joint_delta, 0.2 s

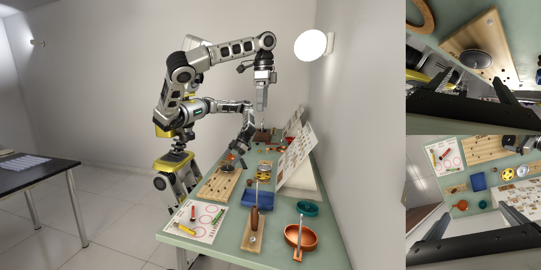R joints 142 31 -125 72 -48 101 -148, 467 -228 1221, 0 0 -100, 0 100 0, 110. L joints 85 40 -109 116 -61 54 -77, 264 38 882, -46 -48 -75, 71 -70 1, 93. Torso joints 406. Base. Camera 549 -974 1314, -38 89 -26, 92 38 -5

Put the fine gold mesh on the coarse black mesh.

L507503506505507508505500 B500500500
